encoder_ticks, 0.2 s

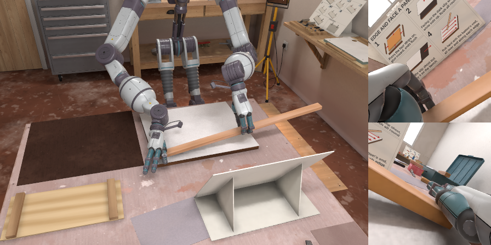R joints 55 37 -57 72 -18 -49 94, 878 -363 729, 45 -14 -88, 78 -41 47, 34, tips 71 128 92, 37 177 119, 6 189 125. L joints 60 8 -38 78 2 -79 32, 859 32 863, 3 17 -99, -100 0 -3, 28, tips 21 -33 153, 30 -81 154, 6 -82 154. Torso joints 512. Base. Camera 1862 -552 1678, -78 24 -57, 29 96 2
2670,2468,1402,2869,1843,1489,3121,34,71,128,92,37,177,119,6,189,125,2727,2142,1611,2938,2067,1145,2411,28,21,-33,153,30,-81,154,6,-82,154,512,0,0,2048

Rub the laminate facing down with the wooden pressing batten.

2665,2457,1400,2840,1809,1503,3139,35,71,128,91,37,177,120,6,189,126,2735,2132,1609,2928,2065,1143,2412,13,24,-60,144,29,-64,149,6,-71,150,511,0,0,2048
